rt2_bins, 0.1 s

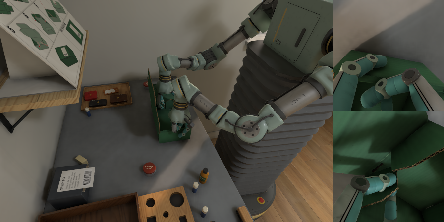R 542 -145 45, 7 10 -99, -32 94 7, 75, tips 0 5 141, 101 57 124, -12 12 146. L 505 75 52, 6 15 -99, 67 73 15, 28, tips 0 -26 98, 11 -5 146, -22 -17 148. Base. Camera 646 611 696, -12 -73 -67, -99 14 2

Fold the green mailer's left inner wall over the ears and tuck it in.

0 128 128 128 128 128 128 121 128 128 128 128 128 128 128 128 128 128 128 128 128 128 128 231 128 118 116 128 128 128 131 134 127 128 128 128
